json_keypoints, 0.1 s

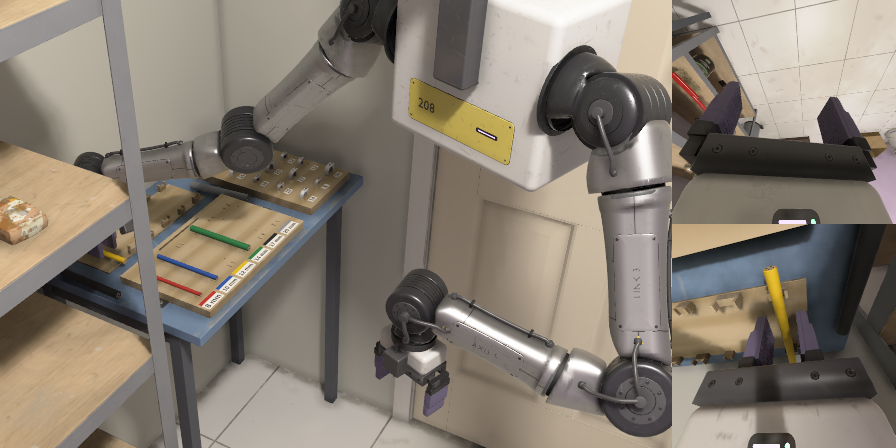R 405 -654 840, 0 0 -100, 94 34 -1, 30. L 275 111 932, 0 0 -100, 0 100 0, 94. Base. Camera 1010 742 1903, -55 -61 -57, -75 66 2
{"right": {"points": [406.0, -653.3, 960.3, 382.0, -662.3, 840.4, 428.8, -645.4, 840.1]}, "left": {"points": [274.6, 110.6, 1052.4, 274.5, 167.6, 932.5, 274.5, 53.6, 932.4]}, "base": [0.0, 0.0, 0.000]}

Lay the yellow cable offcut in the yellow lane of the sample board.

{"right": {"points": [405.6, -653.2, 951.1, 381.7, -662.2, 831.2, 428.4, -645.4, 830.9]}, "left": {"points": [274.8, 110.5, 1052.8, 274.7, 167.4, 932.8, 274.7, 53.4, 932.8]}, "base": [-0.1, 0.0, 0.000]}
